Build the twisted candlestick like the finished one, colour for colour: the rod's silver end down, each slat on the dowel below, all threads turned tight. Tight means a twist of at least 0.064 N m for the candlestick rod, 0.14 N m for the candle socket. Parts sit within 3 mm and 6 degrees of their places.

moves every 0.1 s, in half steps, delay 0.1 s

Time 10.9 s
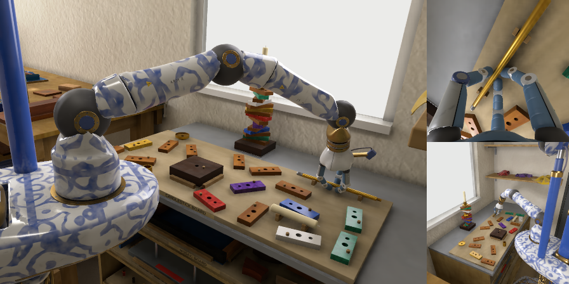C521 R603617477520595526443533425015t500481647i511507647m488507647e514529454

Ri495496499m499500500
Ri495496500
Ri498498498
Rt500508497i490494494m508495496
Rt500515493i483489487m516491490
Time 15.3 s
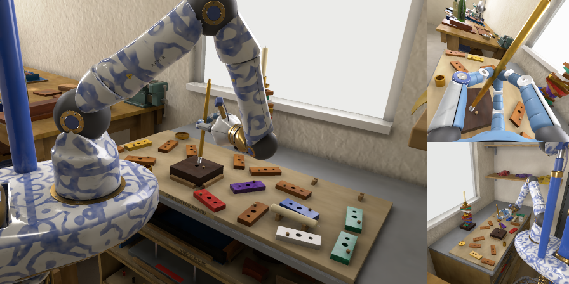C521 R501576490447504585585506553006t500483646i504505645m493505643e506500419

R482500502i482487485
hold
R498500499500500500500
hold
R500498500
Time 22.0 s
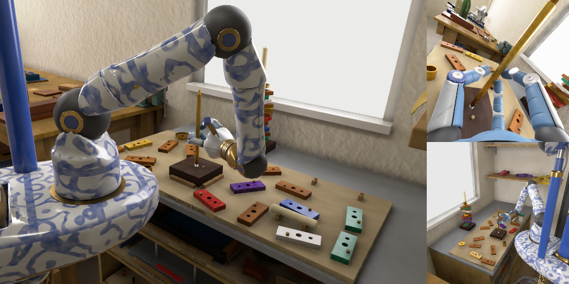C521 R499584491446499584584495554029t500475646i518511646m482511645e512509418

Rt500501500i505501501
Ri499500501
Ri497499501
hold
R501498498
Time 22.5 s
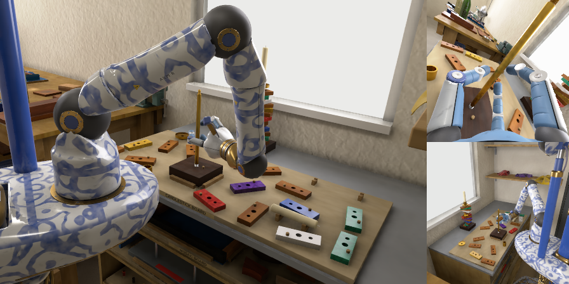C521 R499584491446499584584495554033t500476647i522513647m479512646e512509418

R508498488
R515500476
R523496468
R532486466499496497500
R536470481501484477500
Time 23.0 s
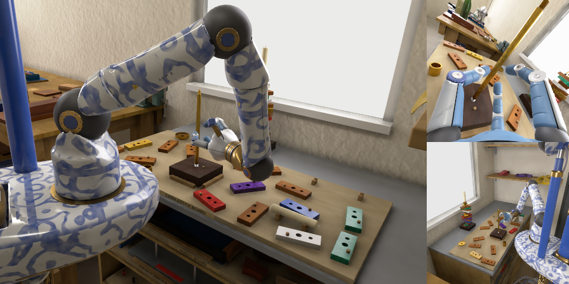C521 R503583486446499584584495554033t500476647i522512647m479512646e512509416

R533456505502468456500
R532434528505454441500
R535420542507446433500
R530418546511442431500
R522426540515440433500
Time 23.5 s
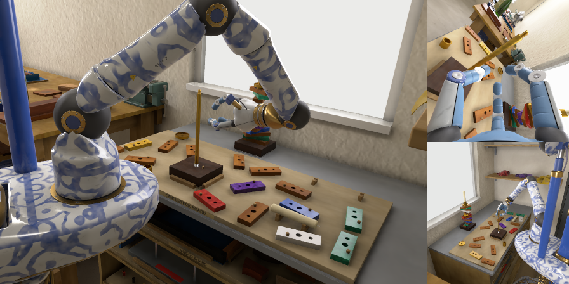C521 R512569490425528560547459578033t500476647i522512647m479512646e505499423

R516432534515438436500
R509438530517436437500
R499444523519434441500
R492446519520432444500
R485456512520430444500
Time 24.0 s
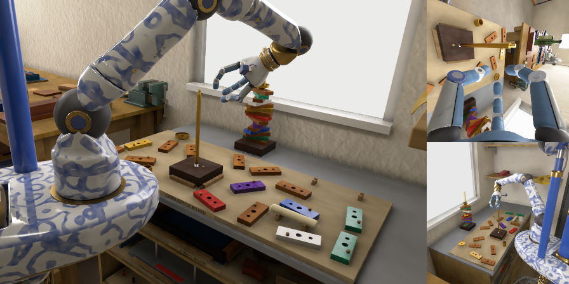C521 R515553497428566522467440573033t500476647i522512647m479512646e497493435

R480470506519430445500
R469474499518428447500
R463476495518426447500
R459482490517426449500
R457488486515426450500
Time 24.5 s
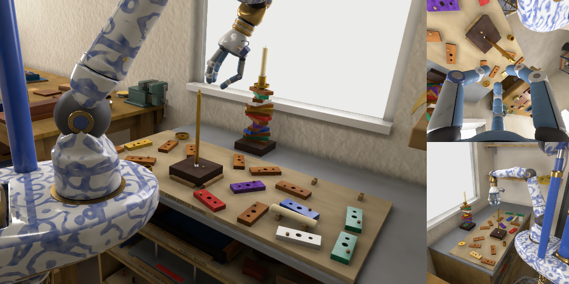C521 R509546496463593499409464520033t500476647i522512647m479512646e480481437

R453492484513432454500
R454492482511442462500
R462494485509458472500
R473498490505474482500
R487500494503488492500
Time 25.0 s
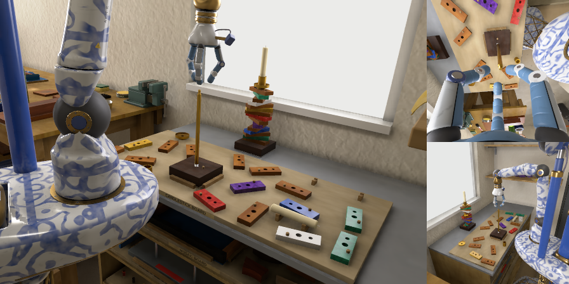C521 R499545492498600500405498467033t500476647i522512647m479512646e452471430

hold
hold
hold
R498506499t500503500i497499500m501499501
R499514497t500504500i496498500m503498501
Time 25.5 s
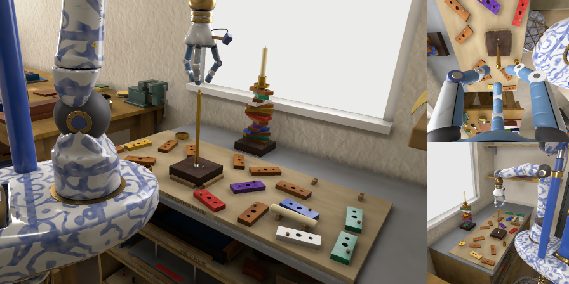C521 R498545492500600500407500464032t500476647i521512647m479512646e448470429

R501526498499500502500t500502500i498499500m502499500
R502536497t500505498i494496497m507497497
R501536498t500501500i498499500m502499500
R499532497t500504499i495497498m505497498
R498526499t500506497i492495496m508495496
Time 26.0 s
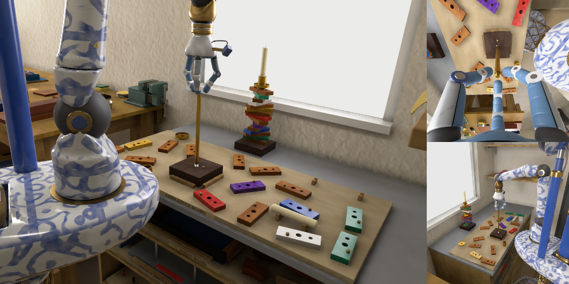C521 R498553491499600500407499464022t500481646i516509646m484510646e450470429

R500520500t500499501i501501501m499501501
hold
R500502500
hold
hold
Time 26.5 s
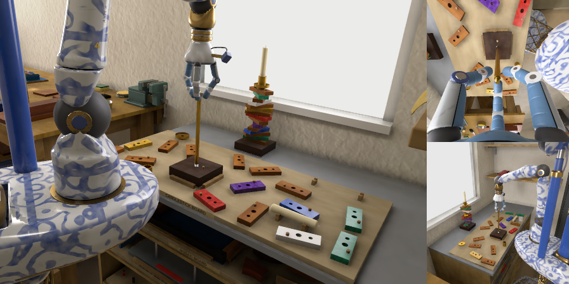C521 R498556491499600500407499464023t500480647i517510647m483510647e451470429

R501500498t500505500i496497500m504497500
hold
R503498499t500506500i496497500m505497500
Rt500505500i495497500m505497500
Rt500505500m505497500
R500500500500506500500t500505500i495497500m501500500
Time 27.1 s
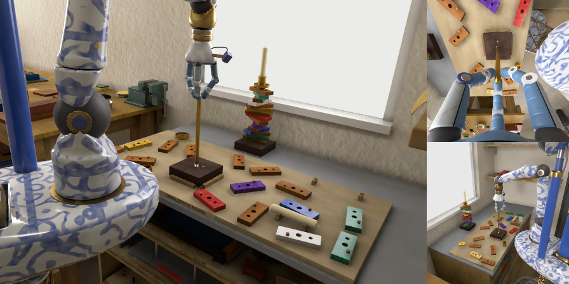C521 R498556491499600500407499464010t500488647i511506647m488507648e451470429

R501500498500542500500t500502499i498499499m503498498
R501500498500582500500t500507496i491495495m511493494
R498500499500602500500t500513492i483491489m519488488
R500500500500606500500t500517490i479488485m524485483
R500500500500606500500i479489485m522485484
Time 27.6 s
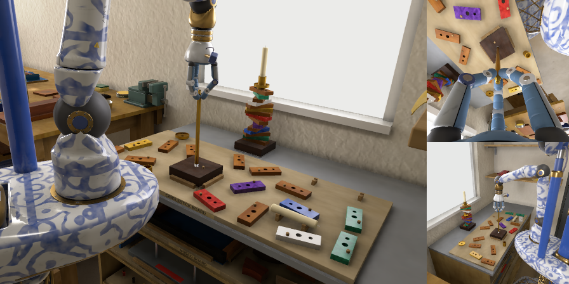C521 R498556491500600500405500532006t500490646i509504646m490508647e450470429

R500500500500606500500
R500498500500604500500i479490486
R503498499500604500500
R503498499500604500500
R500500500500606500500i479491486m520484485
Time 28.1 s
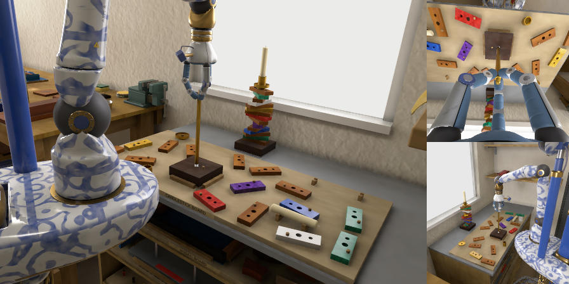C521 R498556491500600500464500593006t500490646i509504646m490508647e450470429

R500500500500606500500
R503498499500606500500
R503498499500604500500
R503500499500606500500
R501500498500606500500
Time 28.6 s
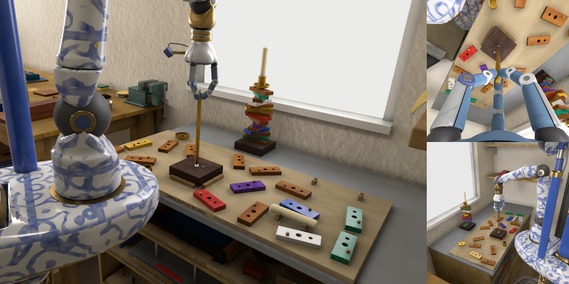C521 R498556491500600499557501582006t500490646i509504646m490507647e450470430

R501500498500604500500i478492486m520483485
R501500498500602500500
R501500498500606500500
R501500498500606500500
R499500497500604500500
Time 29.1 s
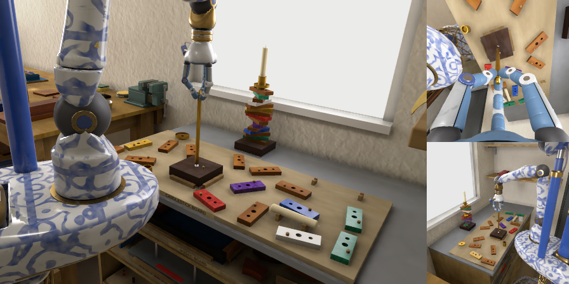C521 R498556491500600499600500499006t500490646i509505646m490507647e450470430

R499500497500606500500
R499500497501604498500
R499500497501604498500
R500500496500606500500
R502500497500604500500
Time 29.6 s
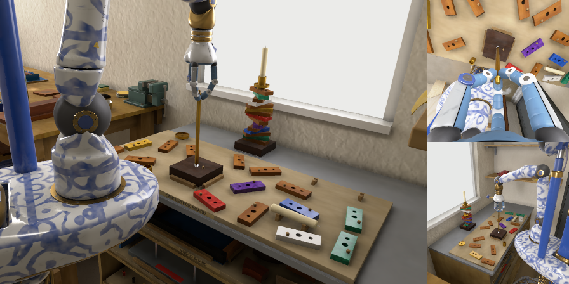C521 R498556491500600500556500417006t500490646i509504646m490506647e450470430

R501500498500604500500
R499498497500606500500
R499498497500598500500
R498500499500562500500
R498498499500524500500
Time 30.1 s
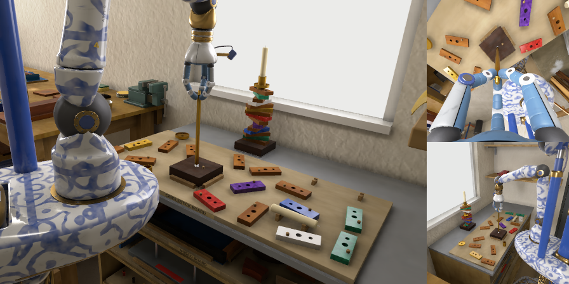C521 R498557491500600500468500405006t500489646i508505646m489506647e450470430

hold
hold
Rt500511494i487495492m514489490
R498498499500498500500t500504498i495498497m505496497
Rt500499500i501500500m499500500
R498500499500490500500t500499500i501501500m499501500
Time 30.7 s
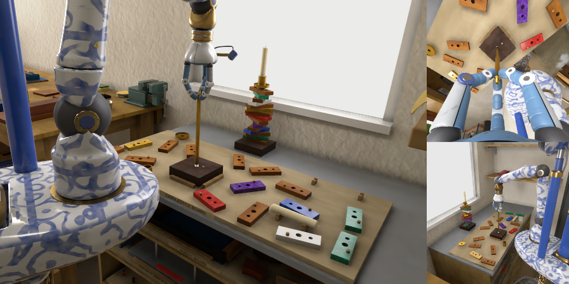C521 R498556491500600500464500407008t500488647i510505646m488506647e450470430

R498500499500452500500t500499500i501501500m499501500
R500500500500414500500t500499500i501502500m498501500
R500500500500394500500t500495499i505503500m496503500
R500500500500390500500t500493499i507504500m495503500
R500498500500390500500i506503500
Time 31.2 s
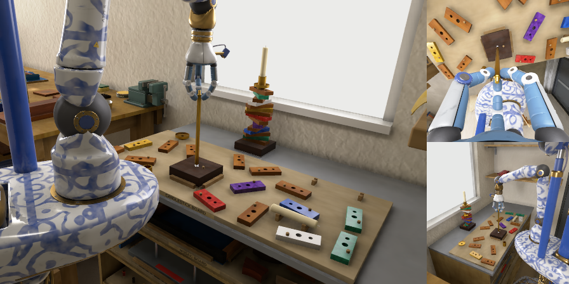C521 R498557491500600500526500404016t500484647i513507646m485508647e450470430

R500498500500390500500t500498500i503502500m498501499
R501500498500392500500
R501500498500390500500
R500500500500388500500
R500500500500390500500
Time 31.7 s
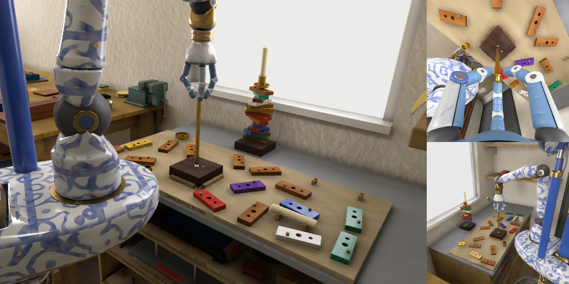C521 R498556491500600500596500472024t500480646i517510646m483509646e450470430

R500500500500390500500
R500500500498390499500
R500500500498392499500
R500500500499392502500
R500498500499390502500
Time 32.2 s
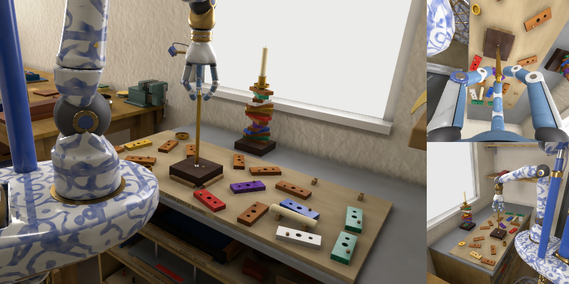C521 R498557491500600500574500567024t500480646i517510646m483509646e450470430

R500498500500390500500
R500500500500390500500
R500500500500392500500
R500500500500390500500
R500500500500390500500
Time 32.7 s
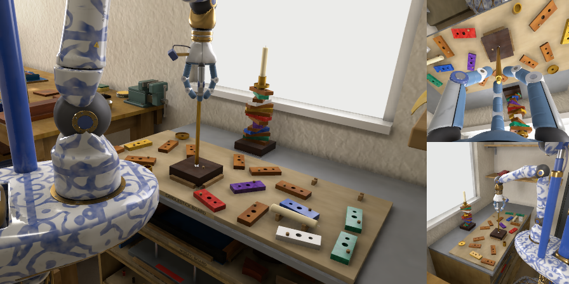C521 R498556491500600500482500598024t500480646i517510646m483509646e450470430

R500500500500392500500
R500500500500392500500
R500500500498392499500
R500498500498390499500
R500498500500390500500
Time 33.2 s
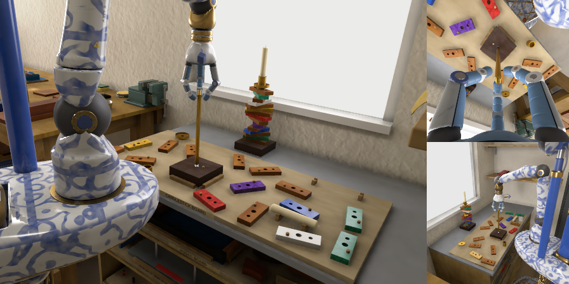C521 R498557491500600499407500537024t500480646i517510646m483509646e450470430

R501500498500390500500
R498500499500392500500
R500500500500396500500
R500500500500434500500
hold
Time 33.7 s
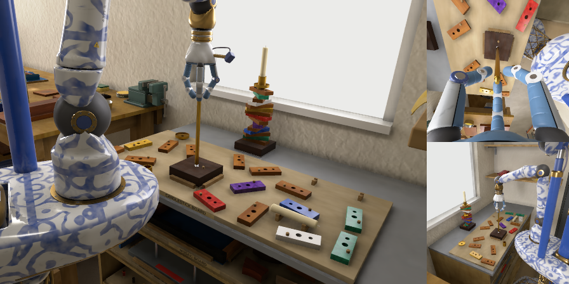C521 R498557491500600500417500445024t500480646i517510646m483509646e450470430

hold
R500498500500500500500
hold
R500500500
Rt500502500i498499500m502499500
Rt500505500i496498500m504498500
R500500500
Rt500505500i496498500m504498500
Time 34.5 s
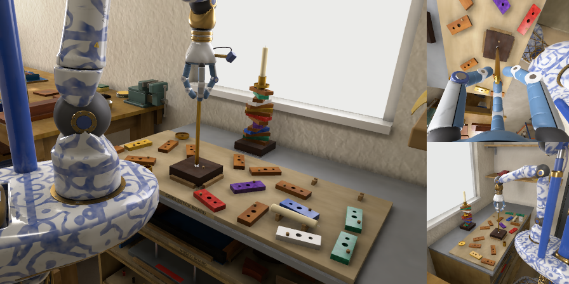C521 R498557491500600500419500441020t500482646i515509647m484509646e450470430

Rt500505500i496497500m504498500
Ri496497500m504498500
R500500500500508500500i496497500m504498500
R500500500500546500500t500499500i495498500m500501500
R500500500500586500500t500504498i495498497m505497497
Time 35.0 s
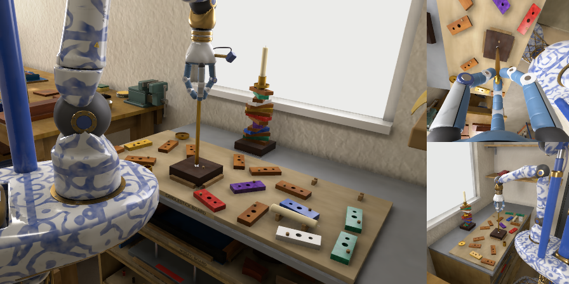C521 R498557491500600500416500446010t500487647i510506647m488507647e450470430

R500500500500606500500t500511494i488494492m513492492
R499500502500608500500t500517491i481490486m520487487
R502500501500610500500t500517491i479489485m521487486
R502500501500612500500
R500500500500612500500m519486486
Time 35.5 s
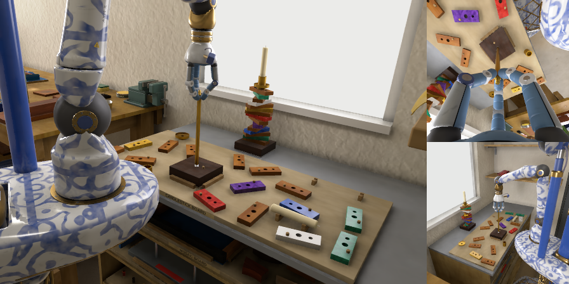C521 R498557491500600499405500530006t500490646i509504646m491508646e450470430

R500498500500610500500
R502498501500608500500
R502500501500610500500
R503500499500610500500
R503498499500612500500i479491486m518485486
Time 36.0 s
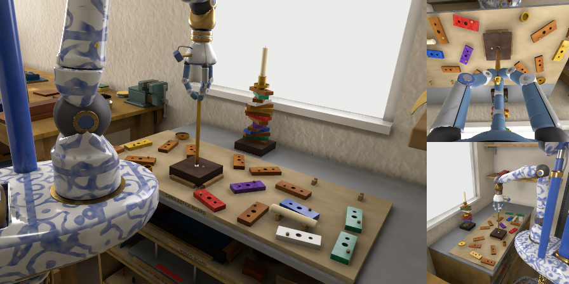C521 R498557491499600499475500597006t500490646i509504646m491508646e450470430

R503498499501612498500
R503500499501610498500
R501500498500610500500
R501500498500610500500
R501500498500612500500
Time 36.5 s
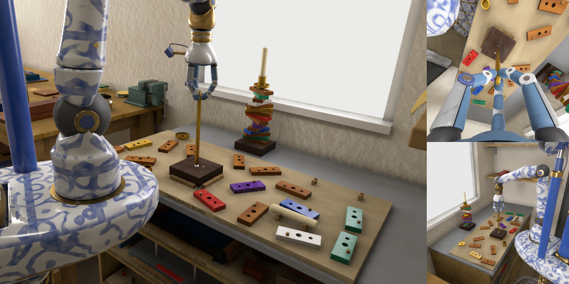C521 R498557491500600500577501564006t500489646i509504646m491508646e450470430

R501500498500612500500
R501500498500612500500
R502498497500610500500i478492486
R502498497500610500500
R501500498500610500500
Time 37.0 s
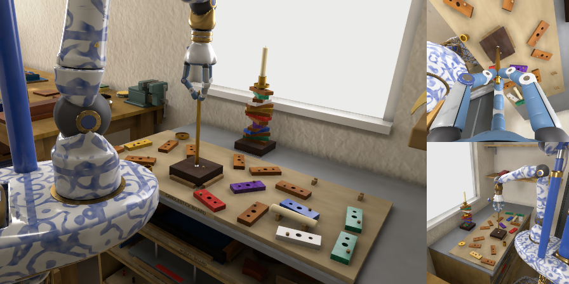C521 R498557492500600500597500477006t500489646i509504646m491508646e450470431

R499500497500612500500
R499498497498610499500
R499498497498610499500
R499500497501610498500
R499500497501612498500
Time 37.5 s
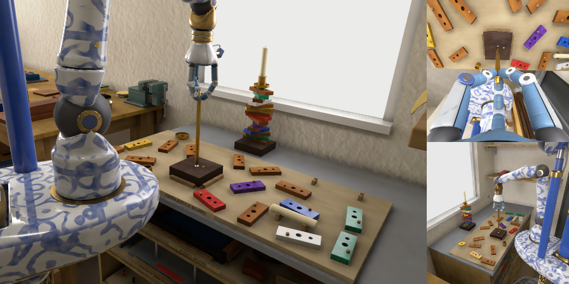C521 R498557491499600499531499405006t500489646i509504646m491507646e450470431

R499498497500604500500
R500498500500566500500
hold
R498498499500504500500t501514492i482494489m515486488
Rt501511494i485496492m512488491
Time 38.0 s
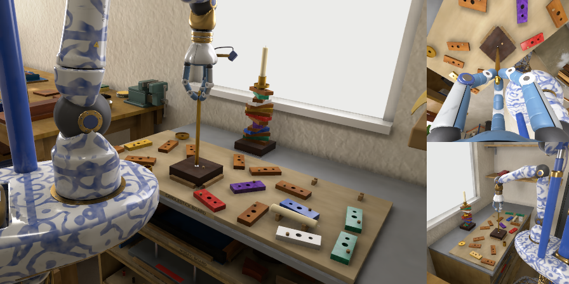C521 R498557491500600500462500407006t500489646i509504646m490507646e450470431

Rt501509496i488497494m509491494
Rt500503499i496499498m504497498
R498500499500498500500t500499500i501500500m500501500
Ri501500500m500501500
R500500500500490500500t500499499i501501499m499501499
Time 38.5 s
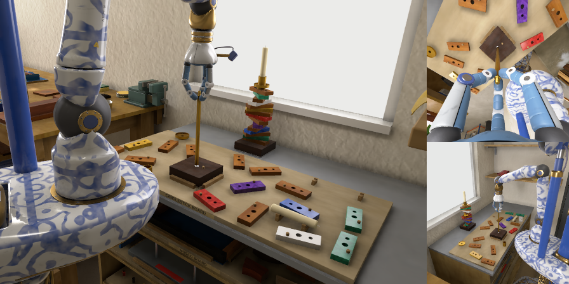C521 R498557491500600500463500407009t500488647i510505647m489508647e449470430

R500500500500452500500t500498499i501501499m498501499
R500500500500414500500t500495500i505504500m495503500
R500498500500394500500t500493500i506504500m494502500
R500498500500390500500m496501501
R500500500500390500500t500498500
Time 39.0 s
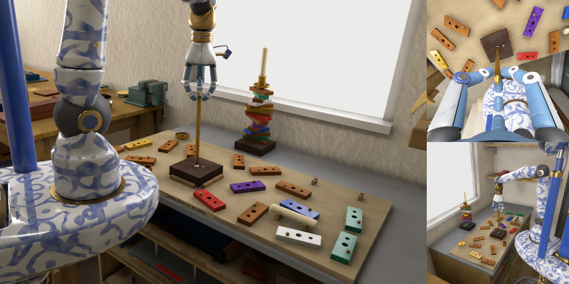C521 R498557491500600500525500403021t500481646i515509646m484510646e450470430

R500500500500390500500
R500500500498390499500
R501500498498390499500i500500501
R500500500499388502500
R500500500499390502500
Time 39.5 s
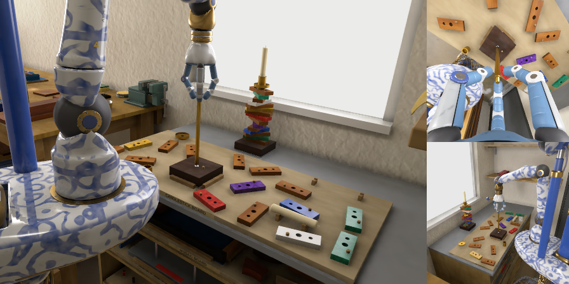C521 R498557491500600499592499461024t500480646i517510646m483510647e450470431

R500500500500390500500
R500500500500390500500
R500498500500390500500
R500500500499390502500
R500500500499390502500
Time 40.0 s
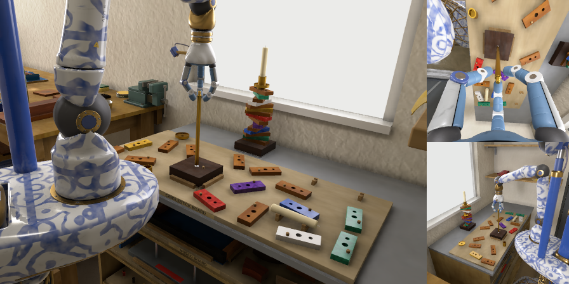C521 R498557491500600500581500558024t500480646i517510647m483510647e450470430

R500500500500390500500
R500500500500390500500
R500498500500390500500
R500498500500390500500
R500500500500390500500
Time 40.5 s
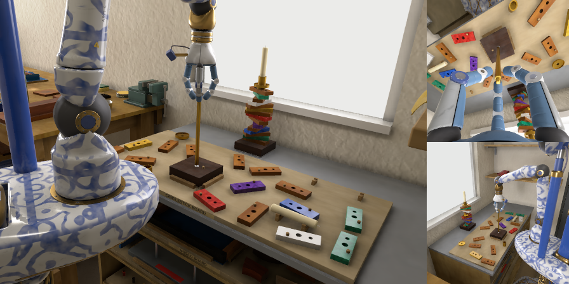C521 R498557491500600500493500600024t500480646i517510647m483510647e450470430

R501500498500390500500
R501500498500390500500
R500500500500390500500
R500500500498390499500
R500500500498388499500
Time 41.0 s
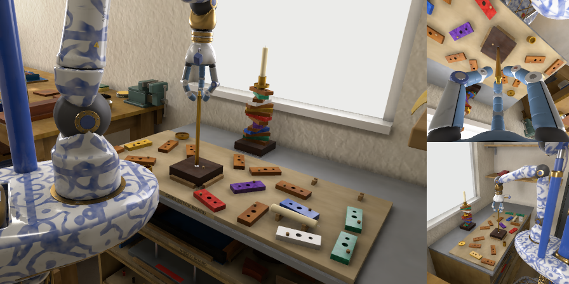C521 R498557491500600500412500547024t500480646i517510647m483510647e450470430

R500500500500392500500
R500498500500390500500
R500498500500398500500
R498500499500434500500
hold
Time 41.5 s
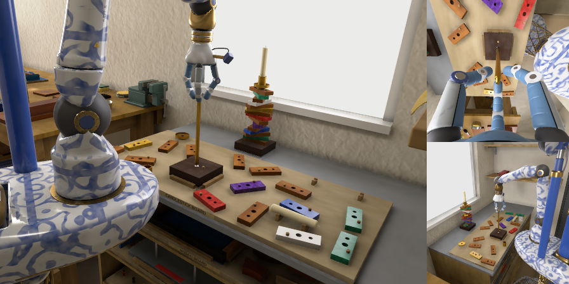C521 R498557491500600499413500450024t500480646i517510647m483510647e450470430

R500500500
R500498500500500500500
hold
R500500500
Rt500502501i497498500m502498500
Rt500504501i495497500m504497500
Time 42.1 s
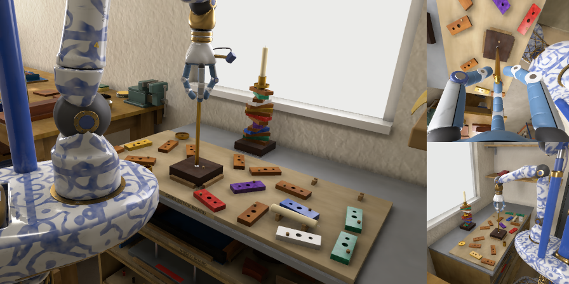C521 R498557491500600499419500442023t500480646i517510647m483510647e450470430

Rt500505500i495497500m505497500
Rt500506500i495497500m505497500
Rt500506500i495497500m505497500
Rt500506500i494497500m505497500
Rt500502499i498499499m502499499
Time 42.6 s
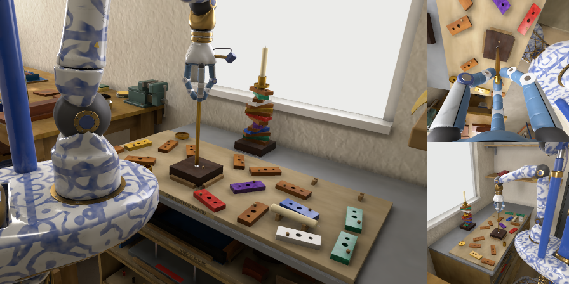C521 R498557491500600499419500442010t500488647i511506648m488507647e450470430

R500500500t500507496i490495494m510495494
Rt500514492i483490488m517490488
Rt500518490i478487484m522487484
Rt500517490
Ri479488485
Rt500511494i485492491m515491491
Ri484492490
R500498500500508500500
R500498500500546500500
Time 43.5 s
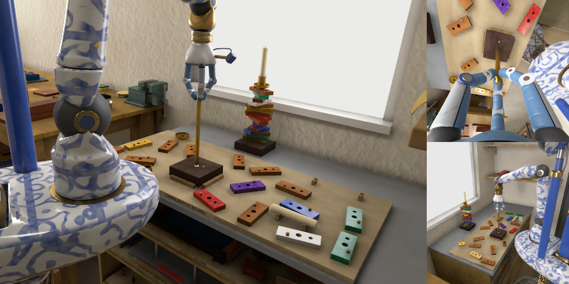C521 R498557491500600499419500442007t500489646i509505647m490506647e450470430

R500498500500586500500
R500498500500606500500t500513493m516490489
R500498500500608500500t500514492i481490488m518489488
R500498500500610500500t500516491i479489486m520488486
R500498500500610500500i478489485m521487485
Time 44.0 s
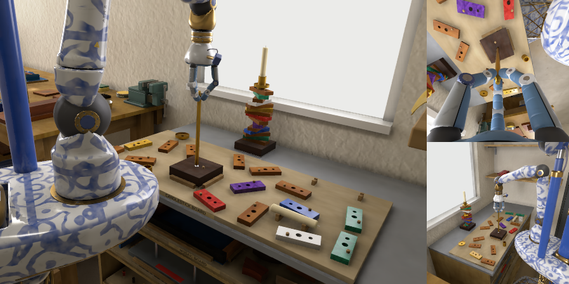C521 R498557491500600499402500521006t500489646i509505647m490506647e450470430

R500498500501610498500
R502498501501610498500
R502498501500610500500
R502498501500610500500
R500498500500610500500
